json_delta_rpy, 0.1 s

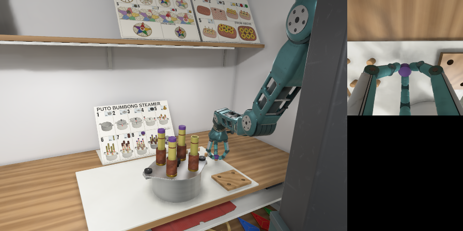R 567 86 52, 0 0 -100, -100 8 0, 22, tips 0 -20 150, 17 10 150, -16 9 150. Base. Camera -486 351 573, 96 -4 -28, -4 -100 2

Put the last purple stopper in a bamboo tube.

{"arm": {"position": {"x": -11.0, "y": 7.2, "z": 18.6}, "rotation": {"roll": 0.0, "pitch": -0.1, "yaw": 1.3}, "grip": 0.05}}
